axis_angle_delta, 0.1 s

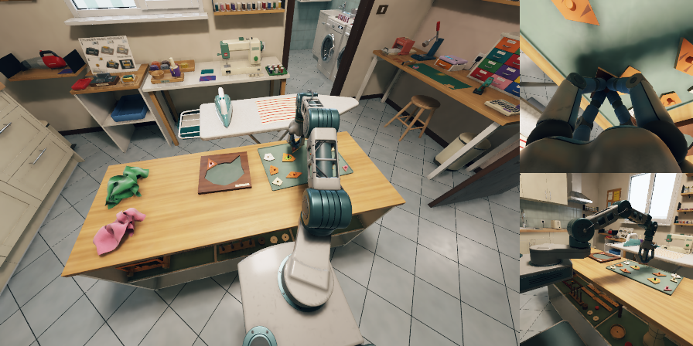R 703 -212 77, 0 0 -100, -24 97 0, 7, tips 0 -14 156, 14 0 157, 0 13 157, -12 0 157. Base. Camera 14 147 751, 61 -13 -78, -21 -98 0

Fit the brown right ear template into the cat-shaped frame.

position: -0.2 3.9 0.1; rotation: 0.00 0.00 -1.00 18.7; gripper: 0.0; thumb: 0.0 0.7 -0.3; index: -1.5 0.0 -0.8; middle: 0.0 -1.3 -0.8; ring: 1.4 0.0 -0.7
base: 0.0 0.0 0.0
